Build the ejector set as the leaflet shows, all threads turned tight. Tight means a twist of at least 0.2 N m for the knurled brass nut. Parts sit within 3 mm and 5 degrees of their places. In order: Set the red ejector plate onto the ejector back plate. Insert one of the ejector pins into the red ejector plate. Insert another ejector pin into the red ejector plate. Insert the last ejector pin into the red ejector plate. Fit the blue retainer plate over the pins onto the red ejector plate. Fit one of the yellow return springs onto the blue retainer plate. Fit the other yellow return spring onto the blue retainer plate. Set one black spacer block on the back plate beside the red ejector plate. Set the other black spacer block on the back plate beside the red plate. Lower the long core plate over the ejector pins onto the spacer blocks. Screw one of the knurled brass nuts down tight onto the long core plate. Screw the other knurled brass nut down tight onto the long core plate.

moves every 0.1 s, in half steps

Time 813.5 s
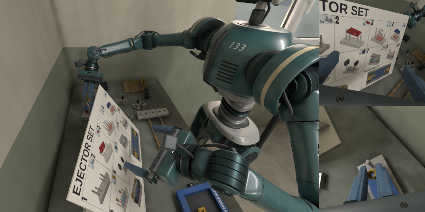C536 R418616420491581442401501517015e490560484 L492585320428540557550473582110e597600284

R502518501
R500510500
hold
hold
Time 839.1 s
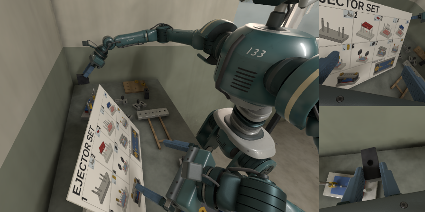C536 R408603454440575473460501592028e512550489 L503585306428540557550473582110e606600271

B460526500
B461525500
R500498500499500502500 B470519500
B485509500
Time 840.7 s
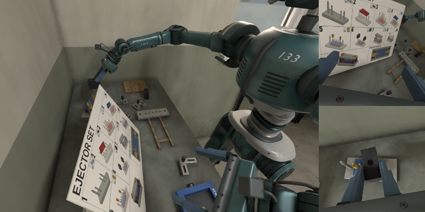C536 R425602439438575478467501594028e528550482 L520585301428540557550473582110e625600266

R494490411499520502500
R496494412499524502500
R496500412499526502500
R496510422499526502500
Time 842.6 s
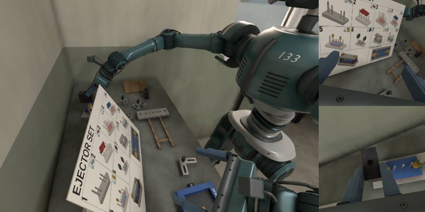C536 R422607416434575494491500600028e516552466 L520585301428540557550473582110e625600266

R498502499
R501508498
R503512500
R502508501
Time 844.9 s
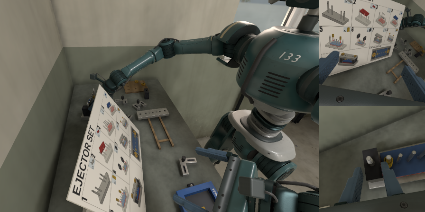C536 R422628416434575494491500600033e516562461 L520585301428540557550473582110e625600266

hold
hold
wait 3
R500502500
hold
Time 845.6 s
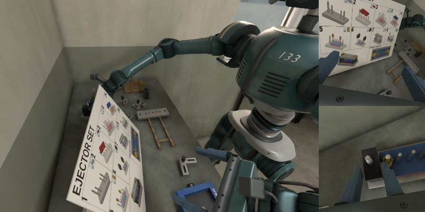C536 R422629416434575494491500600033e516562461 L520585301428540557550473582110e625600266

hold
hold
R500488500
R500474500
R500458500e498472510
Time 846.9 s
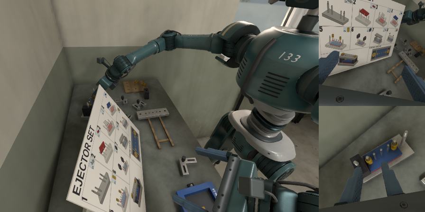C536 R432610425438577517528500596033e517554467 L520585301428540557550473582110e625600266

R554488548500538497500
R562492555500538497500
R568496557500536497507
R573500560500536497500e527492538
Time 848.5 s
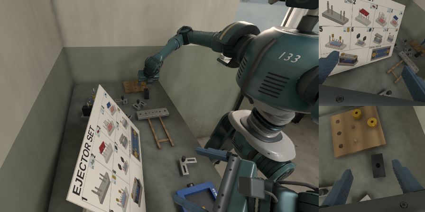C536 R489620469487581558597499523069e541551492 L520585301428540557550473582110e625600266

R513546509498512499500
R503532502
R500512500500502500500
hold
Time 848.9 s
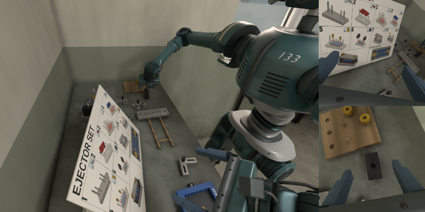C536 R490625470489581558598499519069e541553492 L520585301428540557550473582110e625600266

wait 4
R498498499
hold
hold
hold
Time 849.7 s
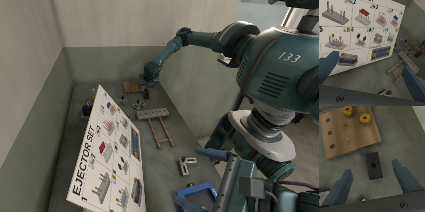C536 R490625470489581558598499519069e540553491 L520585301428540557550473582110e625600266

R502516501500502500487
R502534501500502500473e490502493
R502542501500502500500
R500538500
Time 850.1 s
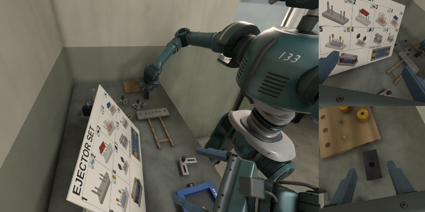C536 R490630470490581558598499518049e539554490 L520585301428540557550473582110e625600266

R503524500
R500508500
hold
R500500500500500500460
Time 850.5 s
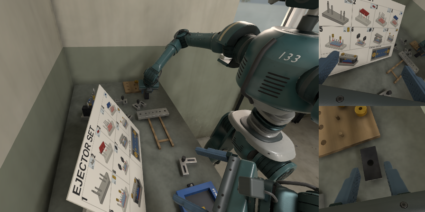C536 R490634470490581558598499517042e538555489 L520585301428540557550473582110e625600266

R500500500500500500460
R500500500500500500461
hold
hold
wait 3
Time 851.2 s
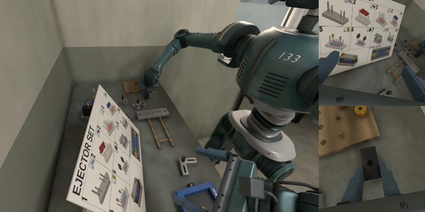C536 R490634470490581558598499517028e538555489 L520585301428540557550473582110e625600266

R500488500
R500474500500498500500
R494456501500492500500
R490446498502484501500
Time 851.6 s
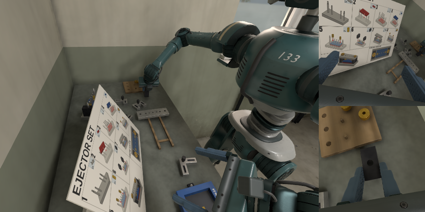C536 R490629470489581557598499520028e540553491 L520585301428540557550473582110e625600266

R480452493502474501500
R473462493502466501500
R465466490502462501500
R459466489502464501500
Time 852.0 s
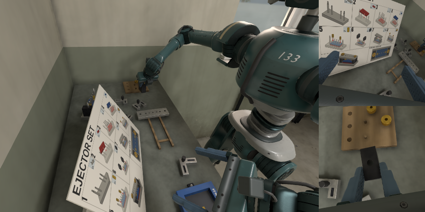C536 R483620469474581552589499545028e543550493 L520585301428540557550473582110e625600266

R450464485502464501500
R444464486502464501500
R437462483502462501500
R431460481502462501500
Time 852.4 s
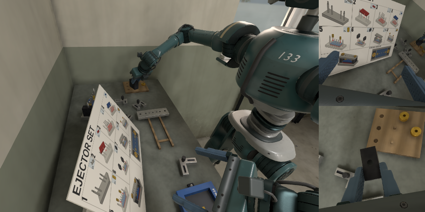C536 R473614466463581545577499564028e543549493 L520585301428540557550473582110e625600266

R424460476502462501500
R422462475502464501500
R418466474500464500500
R415468475500462500500e470494479
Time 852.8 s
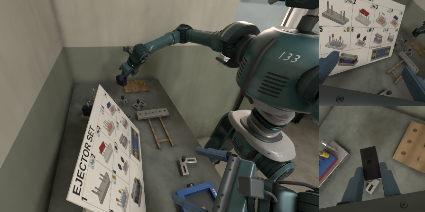C536 R454607461452582531554500584028e538549491 L520585301428540557550473582110e625600266

R416470473500462503500e468494475
R421474474500462503500e468494475
R427482476502462501500
R430486478502462501500
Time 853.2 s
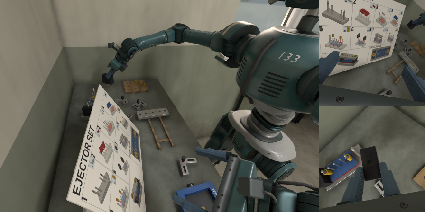C536 R439603456445582518531500595028e532548486 L520585301428540557550473582110e625600266

R440490478502464501500
R449496482500464503500
R458502483499462502500
R469508485500464500500
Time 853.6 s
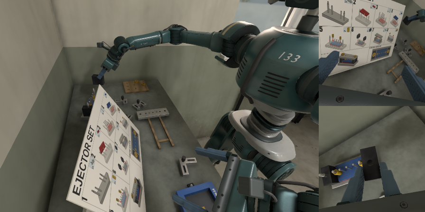C536 R426603452442582500501501600028e527549481 L520585301428540557550473582110e625600266

R481518489502474501500
R489524495500482503500
R498518499
R500502500
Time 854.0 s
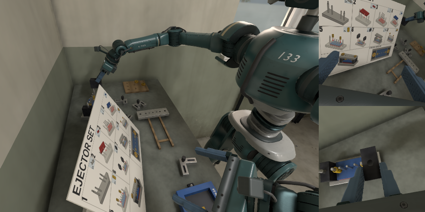C536 R424608451442581494490501600028e526551479 L520585301428540557550473582110e625600266

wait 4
R503496500
hold
hold
hold
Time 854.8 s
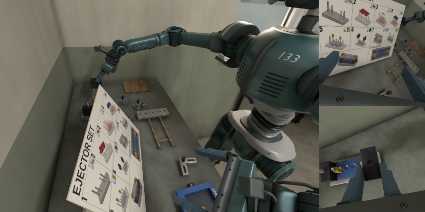C536 R424608451442581494490500600028e526551479 L520585301428540557550473582110e625600266

R484494499
R466494496
R472500495500500503500
R490508498
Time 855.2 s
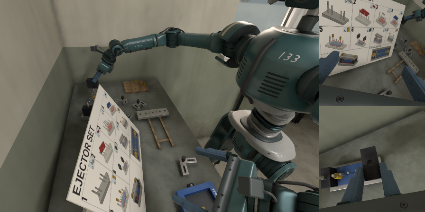C536 R419608450442581494490500600028e522552475 L520585301428540557550473582110e625600266

R502510501
R503508500
hold
hold
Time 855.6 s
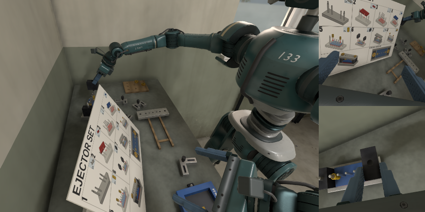C536 R419611451442581494491500600028e522553475 L520585301428540557550473582110e625600266

hold
hold
hold
R500512500
R500528500
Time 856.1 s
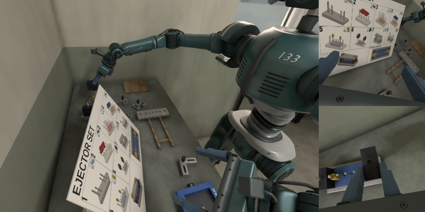C536 R419613451442581494491500600028e522553474 L520585301428540557550473582110e625600266

R502538501
R502538501
R502536501
R503538500
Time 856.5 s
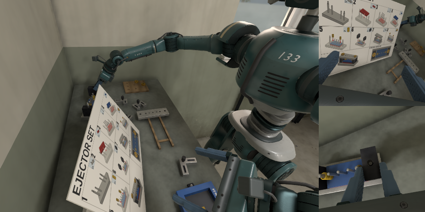C536 R419621451442581494491500600028e522557473 L520585301428540557550473582110e625600266

R500536500
R502534501
R502522501
R500514500500500500510
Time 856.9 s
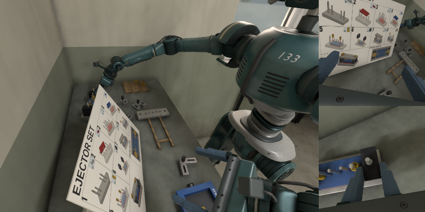C536 R419628451442581494491500600028e521560470 L520585301428540557550473582110e625600266

R500504500500500500505
hold
hold
hold
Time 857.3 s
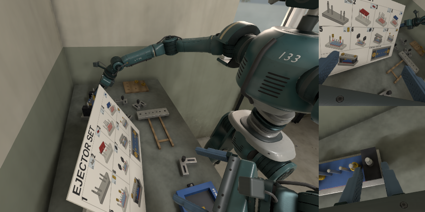C536 R419628451441581494491500600033e521560470 L520585301428540557550473582110e625600266

hold
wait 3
R500502500
hold
R500502500
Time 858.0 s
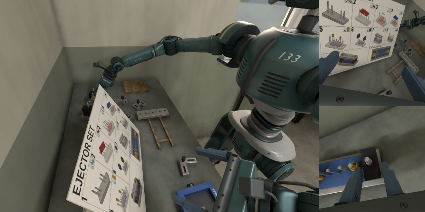C536 R419629451442581495491500600033e521561470 L520585301428540557550473582110e625600266

hold
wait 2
R500488500
R500474500
R500456500
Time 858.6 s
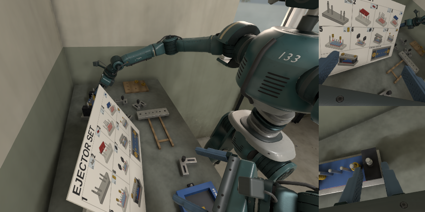C536 R419626451442581494491500600033e521560471 L520585301428540557550473582110e625600266

R504446498
R523438484
R548436470
R573456455e531466546
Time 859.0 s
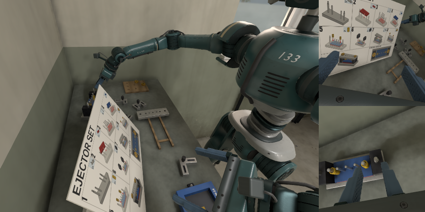C536 R424614448441581494491500600033e525554477 L520585301428540557550473582110e625600266

R587480446e535480541
R594496442e532490535
R594502439498498499516
R595508437
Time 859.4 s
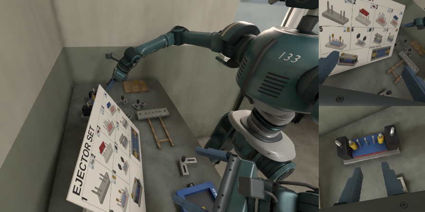C536 R442611436441581495490500600039e531551485 L520585301428540557550473582110e625600266

R595510434500500497529
R593512433
R590514434500500500527
R589516433
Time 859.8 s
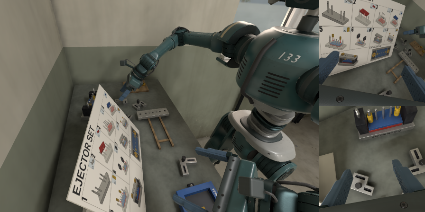C536 R462613422442581495490499600075e533552486 L520585301428540557550473582110e625600266

R587516431498500499510e484512484
R587516431e477516474
R585514430e471522465
R586516429e464530453
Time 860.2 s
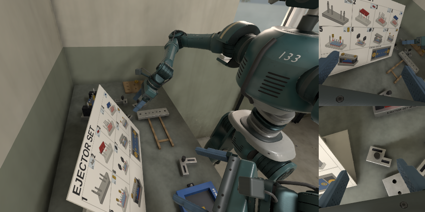C536 R480616407442581495490500600085e529556481 L520585301428540557550473582110e625600266

R585518427e461536444
R583518426e459542433
R583518426e460544421
R581518425
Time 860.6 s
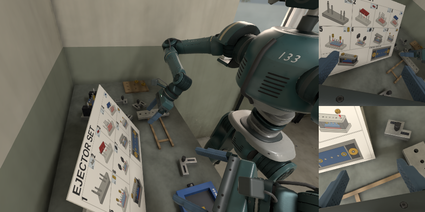C536 R497620391442581495490499600085e520564467 L520585301428540557550473582110e625600266

R581518425
R580518424e466530388
R576516426e462502376
R562514439e468486385
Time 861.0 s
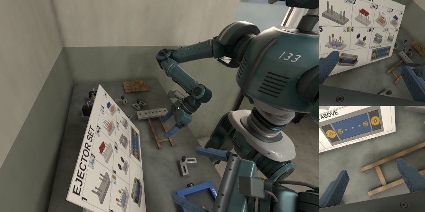C536 R512623377442581495490499600085e513571444 L520585301428540557550473582110e625600266

R548512456501498498500e481484411
R524506476e491486450
hold
hold
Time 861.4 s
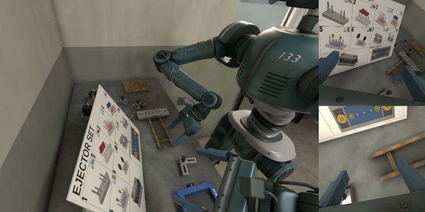C536 R520625368442581495490499599085e510568432 L520585301428540557550473582110e625600266

hold
R502500501
B500498501
B500494502
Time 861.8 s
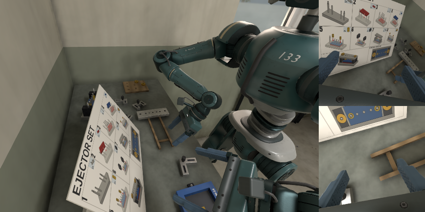C536 R520625368442581495490499599085e510569432 L520585301428540557550473582110e625600266

B500489503
B500485505
B499481506
B499478508
